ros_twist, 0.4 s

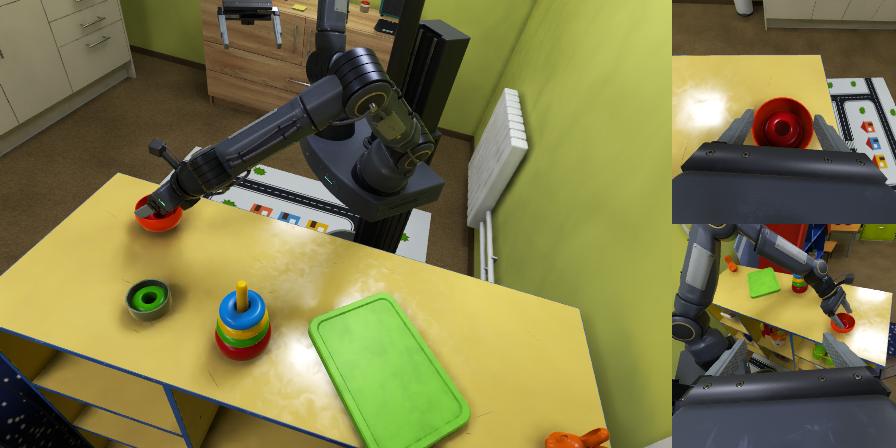R 355 -84 331, 19 81 -55, 97 -25 -4, 110. L 648 82 70, 43 -57 -70, -80 -61 0, 86. Camera 709 801 705, -44 -56 -70, -85 50 15

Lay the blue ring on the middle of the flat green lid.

right_twist: {linear: {x: 0.000, y: 0.000, z: 0.000}, angular: {x: 0.00, y: 0.00, z: 0.00}}
right_gripper: {position: 0.110}
left_twist: {linear: {x: -0.027, y: 0.077, z: 0.147}, angular: {x: -0.01, y: 0.00, z: 0.14}}
left_gripper: {position: 0.107}
